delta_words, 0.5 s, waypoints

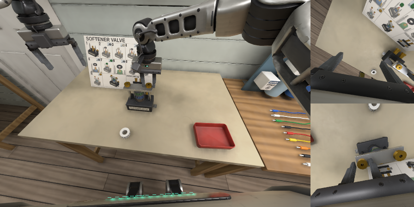R -31 313 378, 0 100 0, -99 0 12, 38. L -352 215 385, 0 100 0, 97 0 26, 110. Base. Head -3 50. Camera 474, 0 77 64, 100 0 0

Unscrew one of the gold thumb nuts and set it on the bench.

R right 0 cw 67 L right 0 B500500500
